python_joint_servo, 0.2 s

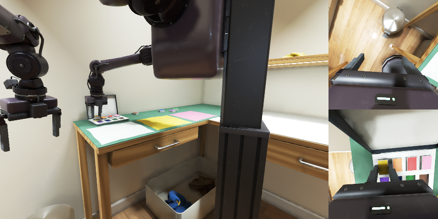R joints 82 12 -99 49 -69 -11 148, 660 -125 840, 24 -9 -97, -36 -93 0, 29. L joints 62 67 -72 116 -80 -20 135, 434 281 872, 18 0 -98, 0 -100 0, 110. Torso joints 724. Base. Camera -93 490 1031, 43 -89 -17, -90 -44 0
right.servo_j([1.439, 0.202, -1.735, 0.852, -1.204, -0.197, 2.586])
right.gripper.move(0.029)
left.servo_j([1.084, 1.174, -1.254, 2.027, -1.396, -0.354, 2.350])
left.gripper.move(0.110)
torso.move(0.724)
base.move(0.000, 0.000, 0.000)

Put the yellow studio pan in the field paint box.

right.servo_j([1.432, 0.195, -1.737, 0.835, -1.197, -0.193, 2.577])
right.gripper.move(0.024)
